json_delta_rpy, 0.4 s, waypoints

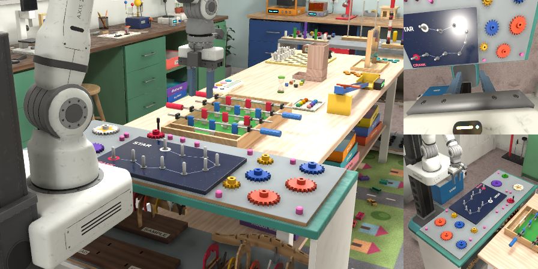R 456 -118 280, -1 0 -100, 1 -100 0, 41. Base. Camera -703 -770 637, 82 46 -34, 49 -87 0

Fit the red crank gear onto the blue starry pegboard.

{"arm": {"position": {"x": 93.7, "y": 117.4, "z": -1.5}, "rotation": {"roll": 0.1, "pitch": 0.0, "yaw": 1.0}, "grip": 0.30}, "base": {"forward": 0.2, "left": 0.0, "turn_left": 0.0}}
